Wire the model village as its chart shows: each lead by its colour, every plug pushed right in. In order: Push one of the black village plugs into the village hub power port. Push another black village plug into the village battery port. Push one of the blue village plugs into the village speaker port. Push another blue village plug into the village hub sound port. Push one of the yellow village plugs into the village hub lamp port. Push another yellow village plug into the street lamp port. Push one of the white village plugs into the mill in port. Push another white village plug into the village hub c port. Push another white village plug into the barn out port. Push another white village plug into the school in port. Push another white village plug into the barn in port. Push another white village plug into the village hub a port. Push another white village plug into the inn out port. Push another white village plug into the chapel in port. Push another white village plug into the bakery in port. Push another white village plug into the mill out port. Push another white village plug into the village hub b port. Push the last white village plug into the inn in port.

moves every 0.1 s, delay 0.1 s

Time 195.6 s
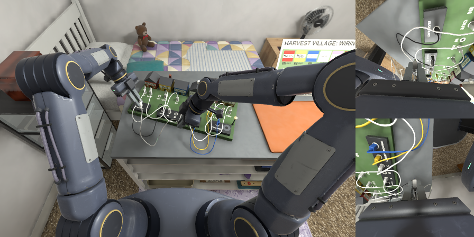C555 R499639342457590505489500401011e562540292 L457640372544586474550500586011e435558317 E500554

R492502528500489504500 L517501539501480499500
R495503531500488504500 L515502539501480500500
R498504532501490504500e498515522 L513503537500480500500
R500506531501492503500 L512503534500480500500
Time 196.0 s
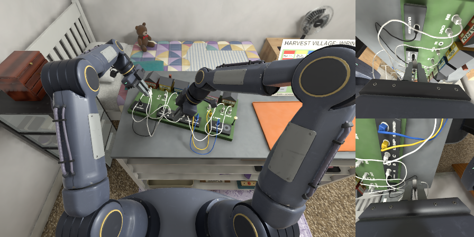C555 R495640353451587497504499400011e562546303 L464640388550586486527500596011e438565323 E500554

R502508530500495501500 L510504531500480500500
R504511530 L509505530500480500500
R505512529 L508506529500480500500
R505514526 L507508526501481500500
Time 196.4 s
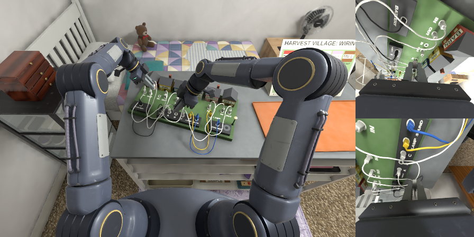C555 R495642365449586493512500401011e560553312 L469641400552586500499501600011e441569327 E500554

R504518521 L506519520501487500500e509505504
R502522516 L505532514500494500500
R501523510 L504539509500498500500
R500521505 L502538505
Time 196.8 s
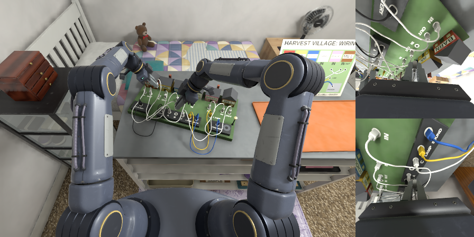C555 R497649373449586493512500401011e559560319 L471648409550586510480500598011e444574330 E500554

R500517502 L501530502
R500513501 L500521501
R500507501 L500511501
hold
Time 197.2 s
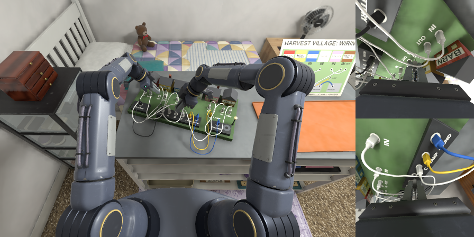C555 R497655374449586494512500401011e559564322 L472659409551586511479500598011e444580332 E500554

hold
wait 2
R500504501 L500504502
R500506501 L500506502
R500507501 L500507501
